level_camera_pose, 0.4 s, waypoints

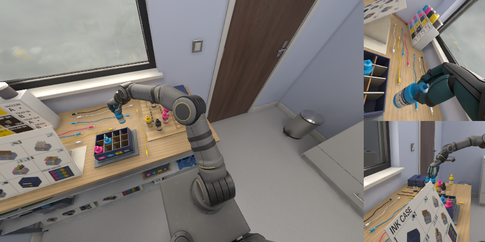R -364 499 472, -13 99 5, -93 -14 33, 15, tips 13 24 104, 20 52 106, 6 51 105. Base. Camera 711, 0 78 63, 100 0 0
R409625368487599505407486533015t500500500i500500500m500500500 B500500500

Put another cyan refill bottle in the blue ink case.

R390628351486599505406485532000t501515495i499494498m499492497
